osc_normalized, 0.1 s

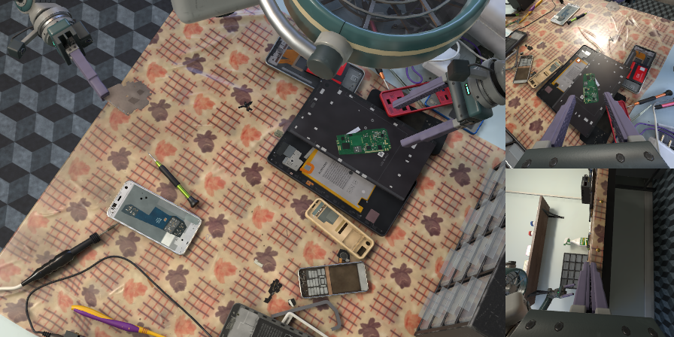R 298 -97 0, 41 91 1, 0 1 -100, 1. L 117 382 93, 37 -48 -80, -79 -61 0, 55. Camera 600 310 1056, -28 -10 -95, -50 87 6

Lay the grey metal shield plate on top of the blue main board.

[0.000, 0.000, 0.000, 0.000, 0.000, 0.000, 0.93, 0.000, 0.000, 0.000, 0.000, 0.000, 0.000, -0.38]
